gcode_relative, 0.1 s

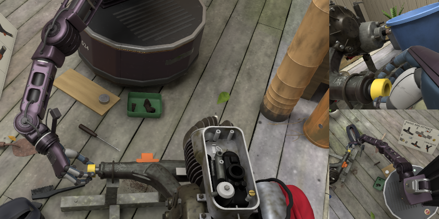R 495 -535 218, 57 70 -43, 81 -57 14, 26, tips 6 18 104, 17 55 105, -2 57 105, -9 36 47, -18 36 43. Base. Camera 924 -753 1041, -44 47 -76, 63 77 11

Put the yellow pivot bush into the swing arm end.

G91 G1 X1.2 Y0.8 Z0.1 A0.0 B0.0 C0.1 S11.1
